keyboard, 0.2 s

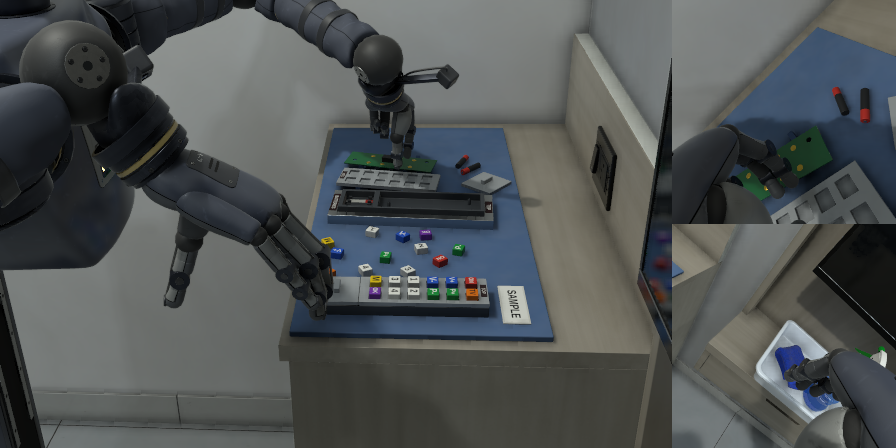R -86 383 612, 0 100 0, 100 0 0, 96, tips 15 -12 123, 21 106 124, 4 106 125, -13 107 122, -28 104 102. L 89 582 1346, 0 100 0, -24 0 -97, 26, tips 15 -26 124, 24 -68 125, 6 -67 125, -10 -41 66, -21 -39 60. Base. Camera 643, -1 47 89, 100 3 0

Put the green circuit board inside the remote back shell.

L> a4 w26 e1 thumb -1 4 1 index 0 -3 1 middle 0 -3 1 little 0 1 1
